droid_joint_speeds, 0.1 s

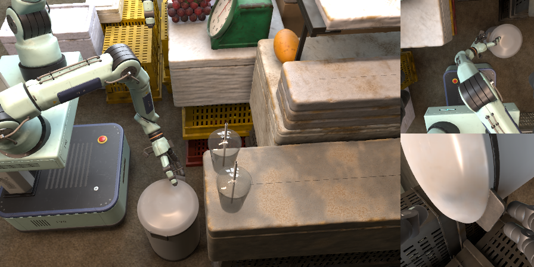R joints -29 95 -12 93 -107 71 3, 543 -168 381, 38 -72 -58, 11 66 -74, 101, tips 0 -63 177, 15 61 178, -15 61 178. L joints -45 33 -13 55 -57 131 74, 532 1 1097, 0 0 -100, 0 -100 0, 152, tips 0 92 177, 15 -91 178, -15 -91 178. Torso joints 293. Camera 632 -864 1649, 2 58 -81, 100 -6 -2

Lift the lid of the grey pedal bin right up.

[-0.05, -0.29, -0.03, 0.33, -0.02, -0.04, 0.05, 0.33, 0.000, 0.000, 0.000, 0.000, 0.000, 0.000, 0.000, 0.000, 0.000, 0.00, 0.01, 0.00, -0.02, -0.01, 0.01, -0.01, 0.00, 0.000, 0.000, 0.000, 0.000, 0.000, 0.000, 0.000, 0.000, 0.000, -0.001]
